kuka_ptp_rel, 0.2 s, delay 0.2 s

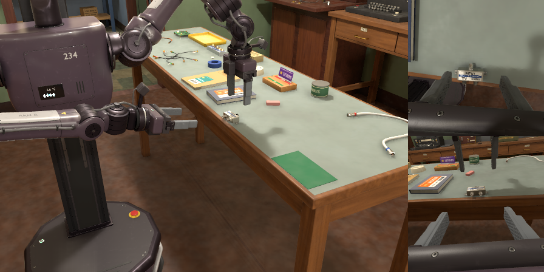R joints 84 8 -104 110 1 -9 -99, 287 303 846, -8 97 -22, 100 9 0, 87. L joints 29 135 -28 121 -75 36 18, 283 481 878, 0 1 -100, 100 7 0, 76. Torso joints 507. Camera 1216 -47 1312, -81 35 -47, 41 91 -2

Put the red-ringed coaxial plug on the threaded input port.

R: PTP_REL {A1 -0.08, A2 0.09, A3 -0.11, A4 0.11, A5 0.15, A6 -0.04, A7 -0.18}
L: PTP_REL {A1 -10.25, A2 -1.15, A3 1.20, A4 -12.40, A5 2.62, A6 1.88, A7 -8.75}
L: GRIP(54.0)
SET_torso({t1 1.0})
